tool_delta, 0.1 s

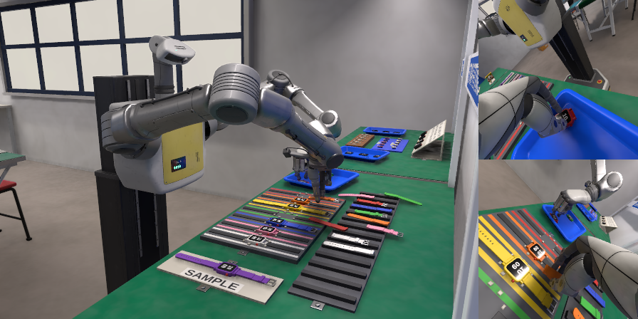R 244 400 1110, 7 100 -4, 32 1 95, 16, tips 16 35 134, 25 66 135, 7 67 135, -11 47 60. L 243 420 1395, 0 100 0, 88 0 47, 6, tips 16 -35 134, 17 -66 136, 7 -47 80, -11 -44 72. Base. Camera 444, 0 24 97, 100 1 0

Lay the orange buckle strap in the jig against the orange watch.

R507524513501498518486t498510497i499494498m500495498r500499500 L500500500500500500501t500500500i500500500m500500500r500500500 B500500500
